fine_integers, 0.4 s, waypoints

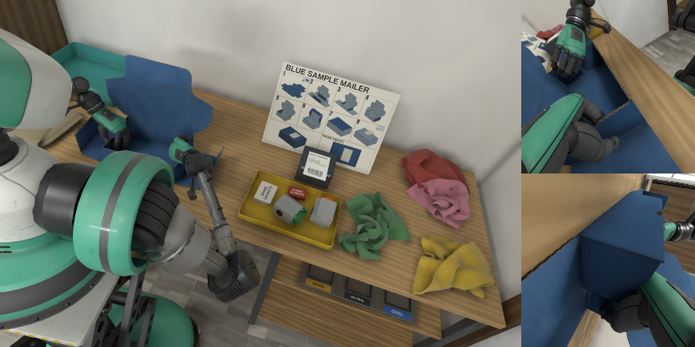R 534 -128 40, 86 -8 -50, 6 100 -5, 0, tips 16 42 123, 21 55 125, 4 55 125, -12 55 121, -27 54 109. L 485 111 23, -13 0 -99, 8 100 -1, 3, tips 16 -35 124, 22 -52 126, 5 -54 125, -13 -49 121, -27 -52 109. Base. Camera -229 -397 854, 67 1 -75, 17 -98 14
53366,-12800,3999,358,20970,-950,0,1611,4240,12299,2126,5549,12464,393,5502,12458,-1215,5461,12060,-2711,5382,10893,48537,11113,2324,-1177,-30083,76,296,1617,-3539,12400,2154,-5230,12616,458,-5440,12525,-1271,-4934,12149,-2742,-5188,10937,0,0,0

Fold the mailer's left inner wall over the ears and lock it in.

53414,-13027,2919,270,20651,-983,0,1730,6008,11513,2057,4604,12109,421,5058,12265,-1206,5381,12028,-2717,5457,10889,48631,11157,2176,-1171,-30081,54,1331,1493,-3324,12401,2147,-6140,12500,459,-5971,12529,-1273,-6062,12136,-2743,-6294,10936,0,-1,2
